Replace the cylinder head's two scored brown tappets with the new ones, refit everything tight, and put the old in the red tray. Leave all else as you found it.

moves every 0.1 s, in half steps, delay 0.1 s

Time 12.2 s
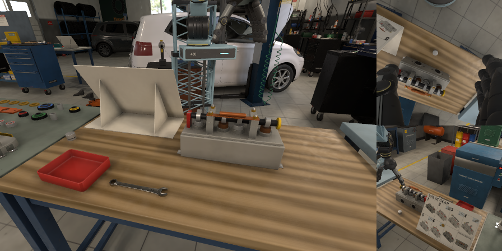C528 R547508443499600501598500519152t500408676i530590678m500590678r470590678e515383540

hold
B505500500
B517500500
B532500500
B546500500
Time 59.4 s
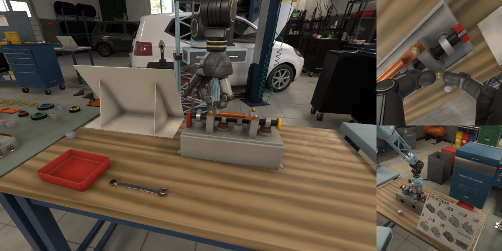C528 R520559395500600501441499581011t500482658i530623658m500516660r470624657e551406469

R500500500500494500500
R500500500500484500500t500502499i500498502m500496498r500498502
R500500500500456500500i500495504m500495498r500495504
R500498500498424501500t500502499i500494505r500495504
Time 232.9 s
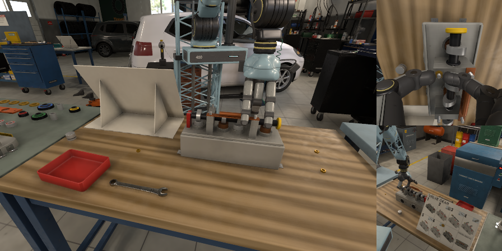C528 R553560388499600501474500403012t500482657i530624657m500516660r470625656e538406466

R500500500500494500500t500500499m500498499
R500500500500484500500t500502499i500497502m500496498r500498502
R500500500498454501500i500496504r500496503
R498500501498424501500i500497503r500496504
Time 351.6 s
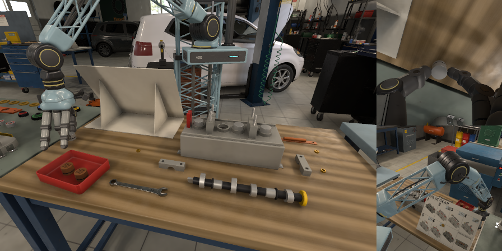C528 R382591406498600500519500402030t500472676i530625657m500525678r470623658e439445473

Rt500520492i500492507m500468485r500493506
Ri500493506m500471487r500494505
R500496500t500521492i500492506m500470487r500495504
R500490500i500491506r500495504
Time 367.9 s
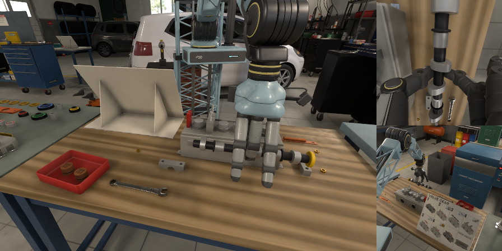C528 R536566343498600499478498402014t500479675i530602674m500516677r470594677e526435440

R499434554496500501500
R498436562496500501500e494428555
R501438565496500501500e494428561
R499440572496500501500
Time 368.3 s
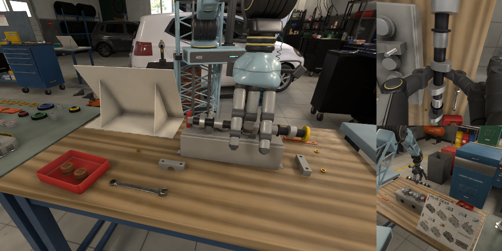C528 R536554354497600495478494403014t500479675i530602674m500516677r470594677e526420451

R500442574496500501500
R500452571496500501500
R499460564496500501500
R497470558497500503500
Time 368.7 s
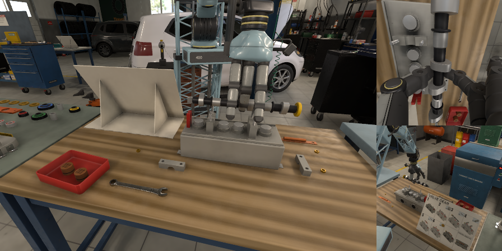C528 R536545368496599490478490403014t500479675i530602674m500516677r470594677e526406465

R499478554497500503500
R501490547
R500500540497500500500
R498510531
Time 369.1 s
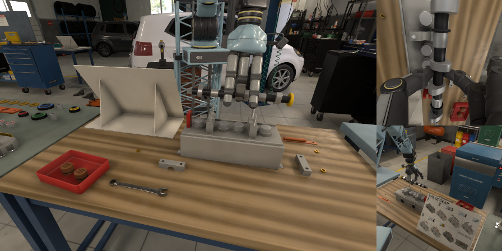C528 R536543378495599488478487403014t500479675i530602674m500516677r470594677e527399474

R499518527498500501500
R501528520
R502534514
R499538508
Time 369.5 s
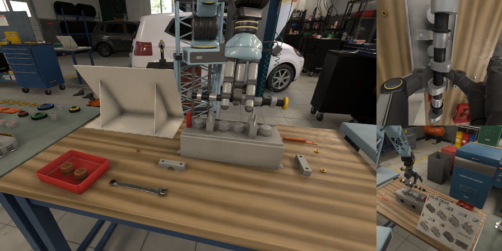C528 R536549383495599487478486403014t500479675i530602674m500516677r470594677e528398475

R498536504
R500520503
R500502503
hold
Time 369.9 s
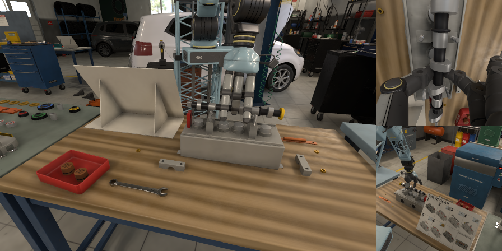C528 R536556384495599487478486403014t500479675i530602674m500516677r470594677e529401471

hold
R500498500496500498500
R498504501493500498500t500521491m500471486
R498508504
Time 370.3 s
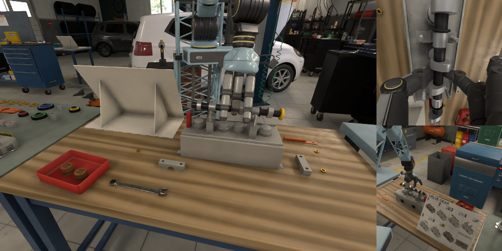C528 R536556384495599486478485404014t500479675i530602674m500516677r470594677e529401471

R500508503
R501508502
R500508500
R500508500
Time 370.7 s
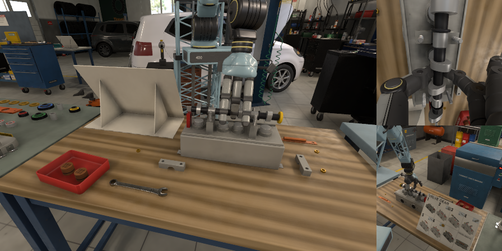C528 R536560384495599484478483404014t500479675i530602674m500516677r470594677e529402469

R500508500
R501508502
R500508503
R500508503
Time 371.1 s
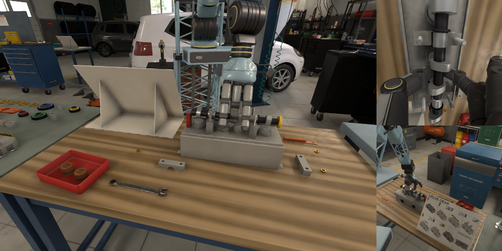C528 R536564384495599484478483404014t500479675i530602674m500516678r470594677e529404467

R500506503
R501500502
hold
hold
R500502500t500511496i500503498m500485494
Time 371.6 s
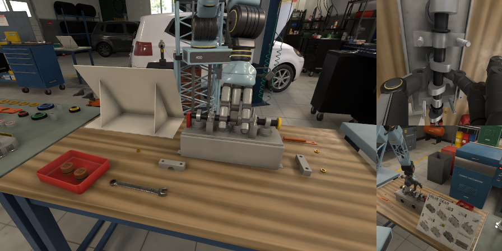C528 R536565384495599484478483404013t500479675i530602674m500516677r470594677e530405466

Rt500499500i500501500m500499500
Rm500501500
hold
Rt500500499m500501500
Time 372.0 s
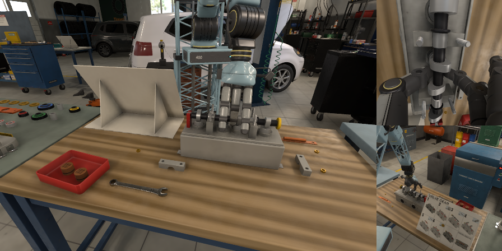C528 R536566384495599484478483404017t500477676i530602674m500517678r470594677e530405466

Rt500499500m500501500r500502499
Rt500495500i500505497m500506500r500507497
Rt500490500i500513491m500510500r500517491
Rt500488500i500515489m500512500r500522487
R500498500t500488500i500509493m500512500r500519487
R500488500t500489500m500512500r500511491
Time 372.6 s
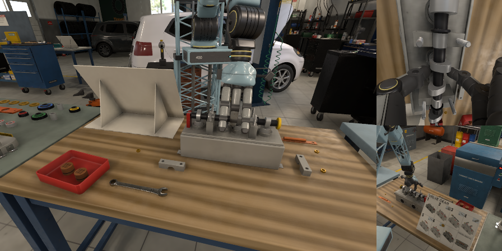C528 R536566384495599484478483404035t500469676i530612668m500527678r470610669e530405466

R500476500t500489500i500512490m500512500r500505495
R498466501t500488500m500512500r500508493
R500460500t500488500m500512500r500510492
R500452500t500487500i500504496m500512500r500508493
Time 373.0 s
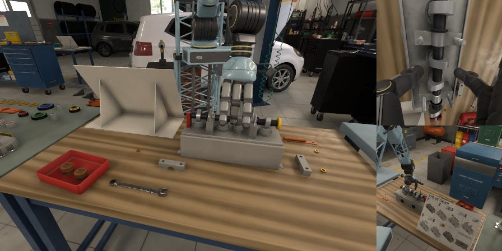C528 R536562384495599483478483404062t500456676i530621661m500541678r470618663e529403468

R500442500t500487500m500511500r500502498
R497444500500504500500t500488500i500502498m500511500
R493452498500506500500t500492500i500504496
R488462495503510500500t500497500
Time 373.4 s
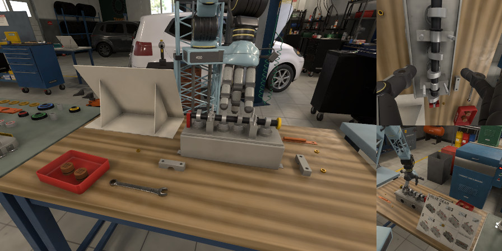C528 R535551384495598483477483404090t500441676i530621660m500555678r470625657e528398475

R485466492503512500500
R482472492503516500500
R478478490503520500500e493498501
R473482487503526497500e492502497
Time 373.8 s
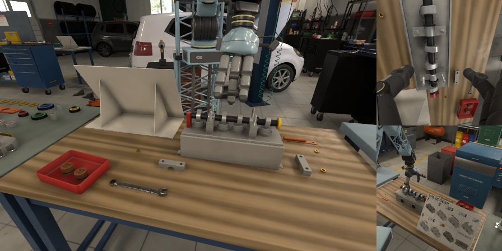C528 R533544383494599485471484406097t500438676i530622659m500559678r470624657e528396478

R467488486503528497500e495504491
R466494485504532499500
R464498483504534499500
R457504481503538497500
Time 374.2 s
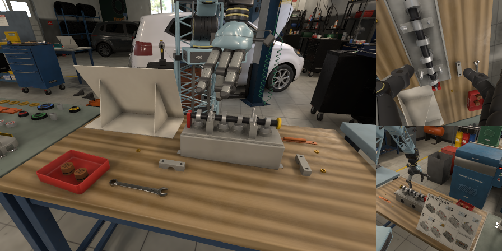C528 R527541380493599488454486412097t500438676i530622659m500559678r470624657e527397476

R452508478503542497500
R449514478503546497500
R448520476505548496500
R442522476505550496500
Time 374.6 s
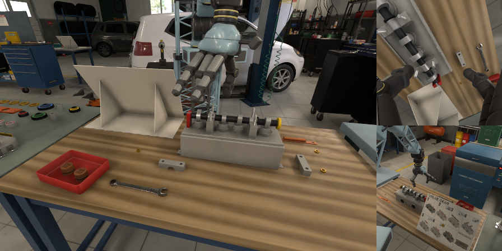C528 R517543376492599494428490432098t500438676i530622659m500559678r470624657e527401471

R440526473503552495500
R443530473502550496500
R445530476502548496500
R451530479502544496500
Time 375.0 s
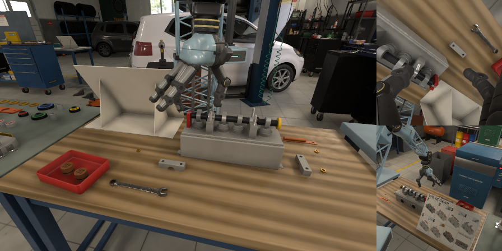C528 R505548371494600499408494462098t500438676i530622659m500559678r470624657e524408462

R452534481502540496500
R457536481499536496500
R462536483499534496500
R466536487500532497500
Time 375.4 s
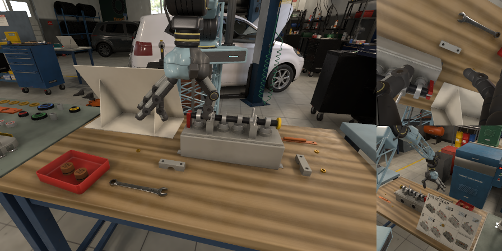C528 R496555366497600502400497491098t500438676i530622659m500559678r470624657e521415455

R468540488499528498500
R474542488499522498500
R477542491499520498500
R482544492499516498500
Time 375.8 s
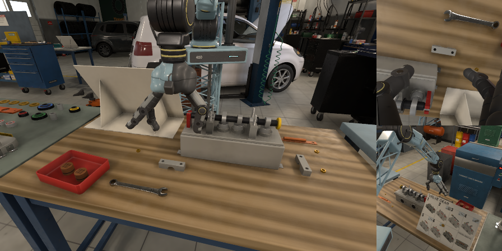C528 R489563364499600502401499511098t500438676i530622659m500559678r470624657e519422449

R485546495499512498500
R492548497499508498500
R493550498499506498500
R499550498
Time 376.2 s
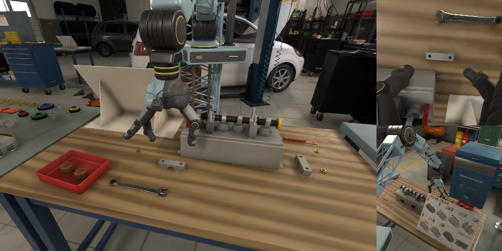C528 R486572363501600502402500521098t500438676i530622659m500559678r470624657e516428445

R500546500
R500526500e493514492
R500510500e493504498
Re496498501
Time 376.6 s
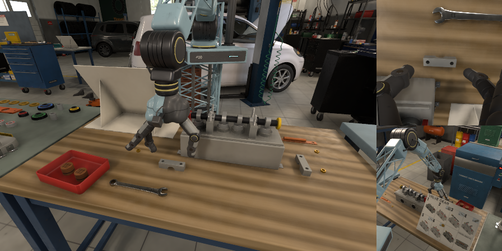C528 R486581362501600502402501522098t500438676i530622659m500559678r470624657e515433442

hold
hold
hold
R498500501
hold
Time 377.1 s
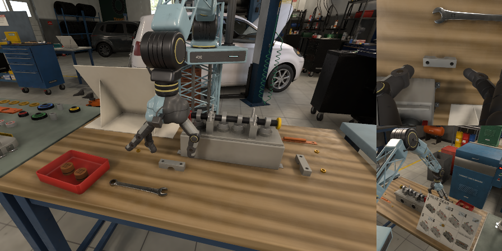C528 R486581362501600501402501522098t500438676i530622659m500559678r470624657e515433442

hold
hold
R500520500500500503500
R503536500
R503540500
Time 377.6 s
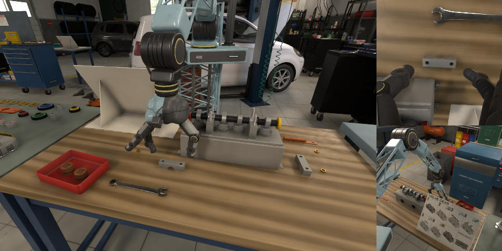C528 R486582362500600501402500522098t500438676i530622659m500559678r470624657e515434441

R500528500
R498522501
R500522500
R502522499
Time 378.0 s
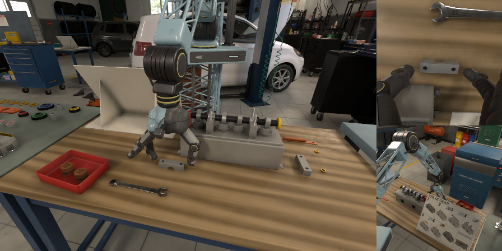C528 R486589363500600501402499522098t500438676i530622659m500559678r470624657e515438439

R500520500
R500512500
hold
R500500500
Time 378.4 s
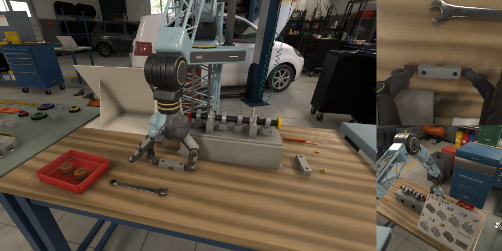C528 R486593362500600501402499522098t500438676i530622659m500559678r470624657e515441438

hold
Rt500504500i500503497m500498500
Rt500507500m500495500
Rt500510500m500492500
Rt500510500m500490500
Rm500490500
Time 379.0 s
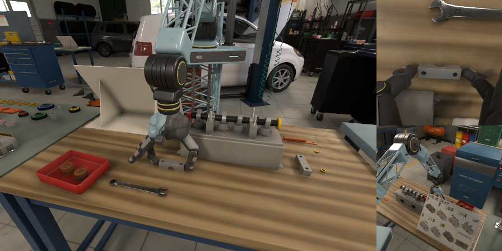C528 R486593362500600501402499522087t500444676i530621660m500555678r470624657e515441437

Rt500504500m500495500
Rt500506500i500502498m500488499r500498502
Rt500515498i500499501m500475496r500493506
Rt500523496i500495504m500464492
R500494500i500493506m500466492r500492506
